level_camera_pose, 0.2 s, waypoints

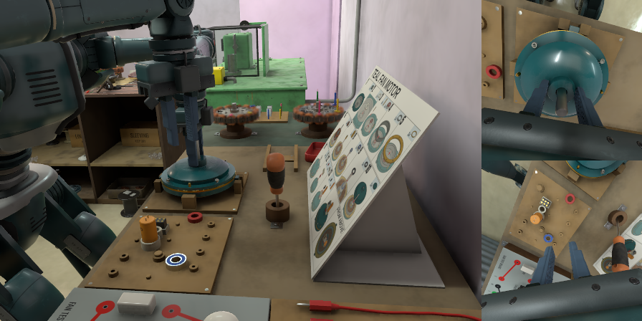R -104 185 602, 0 100 0, 80 0 60, 25. L -117 305 822, 0 100 0, 14 0 99, 43. Base. Camera 386, -2 36 93, 100 5 0
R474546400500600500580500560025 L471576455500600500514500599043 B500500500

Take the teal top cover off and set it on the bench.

L471574455501600500514499599033
